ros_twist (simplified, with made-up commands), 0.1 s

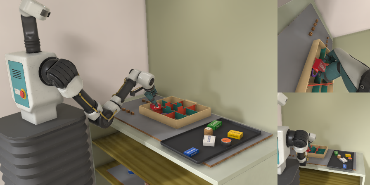R 607 -149 114, 43 -22 -88, 45 89 0, 20, tips 16 22 125, 16 69 125, 7 45 63, -10 43 56, -22 42 51. Base. Camera -630 -1262 689, 68 68 -29, 69 -72 -6

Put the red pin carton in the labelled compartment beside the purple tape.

twist: {linear: {x: 0.120, y: 0.171, z: 0.000}, angular: {x: -0.02, y: -0.01, z: 0.66}}
gripper: {position: 0.005}
thumb: {thumb_x: 0.000, thumb_y: 0.000, thumb_z: 0.000}
index: {index_x: 0.000, index_y: 0.000, index_z: 0.000}
middle: {middle_x: 0.000, middle_y: 0.000, middle_z: 0.000}
ring: {ring_x: 0.000, ring_y: 0.000, ring_z: 0.000}
little: {little_x: 0.000, little_y: 0.000, little_z: 0.000}
cmd_vel: {linear: {x: 0.000, y: 0.000}, angular: {z: 0.00}}
